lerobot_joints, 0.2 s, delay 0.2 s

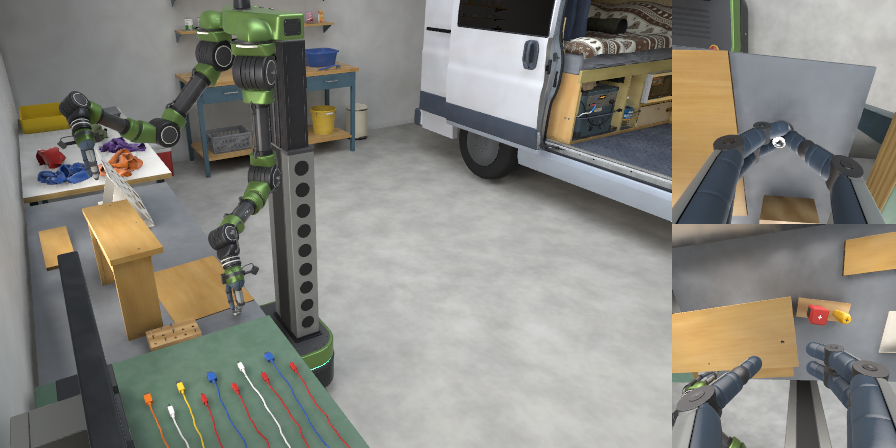R joints -17 41 83 47 -104 127, 624 50 417, -5 11 -99, 2 -99 -11, 48, tips 0 -33 146, 12 32 147, -12 32 147. L joints 44 -8 90 -34 -57 -121, 310 514 45, 0 0 -100, -1 100 0, 1, tips 0 9 145, 12 -4 145, -12 -15 147. Torso joints 750. Base. Camera 726 1966 1045, -43 -79 -43, -88 48 -1
{"right_j1.pos": -17.3, "right_j2.pos": 40.7, "right_j3.pos": 83.2, "right_j4.pos": 46.8, "right_j5.pos": -104.0, "right_j6.pos": 127.1, "right_grip.pos": 38, "right_thumb_x.pos": 0.0, "right_thumb_y.pos": -33.0, "right_thumb_z.pos": 145.7, "right_index_x.pos": 11.5, "right_index_y.pos": 32.0, "right_index_z.pos": 146.8, "right_middle_x.pos": -11.5, "right_middle_y.pos": 31.7, "right_middle_z.pos": 146.8, "left_j1.pos": 44.1, "left_j2.pos": -8.0, "left_j3.pos": 89.9, "left_j4.pos": -33.7, "left_j5.pos": -56.9, "left_j6.pos": -121.2, "left_grip.pos": 1, "left_thumb_x.pos": 0.0, "left_thumb_y.pos": 9.1, "left_thumb_z.pos": 144.7, "left_index_x.pos": 11.5, "left_index_y.pos": -4.0, "left_index_z.pos": 145.0, "left_middle_x.pos": -11.5, "left_middle_y.pos": -14.6, "left_middle_z.pos": 147.1, "t1.pos": 750.0, "forward.pos": 0.0, "left.pos": 0.0, "turn_left.pos": 0.0}

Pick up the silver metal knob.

{"right_j1.pos": -7.2, "right_j2.pos": 19.6, "right_j3.pos": 97.4, "right_j4.pos": 66.6, "right_j5.pos": -90.5, "right_j6.pos": 136.5, "right_grip.pos": 38, "right_thumb_x.pos": 0.0, "right_thumb_y.pos": -33.6, "right_thumb_z.pos": 145.6, "right_index_x.pos": 11.5, "right_index_y.pos": 32.2, "right_index_z.pos": 146.7, "right_middle_x.pos": -11.5, "right_middle_y.pos": 32.5, "right_middle_z.pos": 146.7, "left_j1.pos": 39.9, "left_j2.pos": -10.7, "left_j3.pos": 101.2, "left_j4.pos": -21.7, "left_j5.pos": -73.7, "left_j6.pos": -127.7, "left_grip.pos": 0, "left_thumb_x.pos": 0.0, "left_thumb_y.pos": 1.1, "left_thumb_z.pos": 140.7, "left_index_x.pos": 11.5, "left_index_y.pos": -2.1, "left_index_z.pos": 144.0, "left_middle_x.pos": -11.5, "left_middle_y.pos": -2.6, "left_middle_z.pos": 142.0, "t1.pos": 750.0, "forward.pos": -0.1, "left.pos": 0.0, "turn_left.pos": 0.0}
